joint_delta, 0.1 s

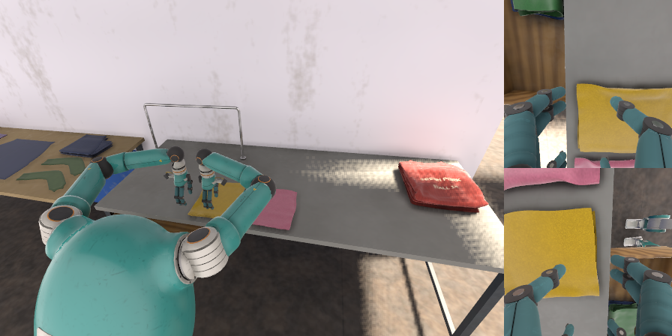R joints 101 43 -64 93 86 -96 -109, 513 -56 898, 1 0 -100, -100 0 -1, 65, tips 0 -41 146, 12 41 147, -12 41 147. L joints 104 48 -70 94 -90 92 69, 515 79 897, 1 0 -100, 100 0 1, 65, tips 0 42 146, 12 -41 147, -12 -41 147. Torso joints 416. Base. Camera -334 -500 1683, 80 23 -55, 24 -97 -6

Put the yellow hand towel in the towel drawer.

R502495499420490506430503t500499500i500501500m500502500 L513447493392489497445503t500502500i500498500m500498500
